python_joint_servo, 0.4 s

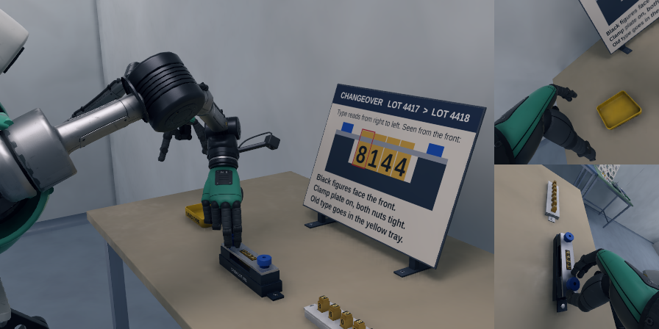R joints 120 4 -129 72 120 -101 172, 496 -87 65, 1 0 -100, -49 -87 -1, 31, tips 16 25 124, 23 69 125, 6 71 125, -10 40 65, -22 39 59. L joints 56 50 -27 113 49 -95 35, 541 252 158, 0 0 -100, -100 0 0, 96, tips 15 12 123, 23 -106 124, 6 -106 125, -10 -40 67, -21 -39 60. Torso joints 234. Base. Camera 11 -1055 511, 46 85 -27, 87 -48 -4
right.servo_j([2.094, 0.065, -2.251, 1.264, 2.102, -1.763, 3.010])
right.gripper.move(0.031)
right.move_thumb(0.016, 0.025, 0.124)
right.move_index(0.023, 0.069, 0.125)
right.move_middle(0.006, 0.071, 0.125)
right.move_ring(-0.010, 0.040, 0.065)
right.move_little(-0.022, 0.039, 0.059)
left.servo_j([0.976, 0.866, -0.478, 1.964, 0.855, -1.654, 0.605])
left.gripper.move(0.096)
left.move_thumb(0.015, 0.012, 0.123)
left.move_index(0.023, -0.106, 0.124)
left.move_middle(0.006, -0.106, 0.125)
left.move_ring(-0.010, -0.040, 0.067)
left.move_little(-0.021, -0.039, 0.060)
torso.move(0.234)
base.move(0.000, 0.000, 0.000)

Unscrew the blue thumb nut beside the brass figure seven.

right.servo_j([2.093, 0.067, -2.249, 1.266, 2.100, -1.761, 3.006])
right.gripper.move(0.038)
right.move_thumb(0.015, 0.020, 0.124)
right.move_index(0.024, 0.072, 0.125)
right.move_middle(0.006, 0.073, 0.125)
right.move_ring(-0.010, 0.040, 0.066)
right.move_little(-0.021, 0.039, 0.059)
left.servo_j([0.973, 0.867, -0.478, 1.965, 0.855, -1.652, 0.606])
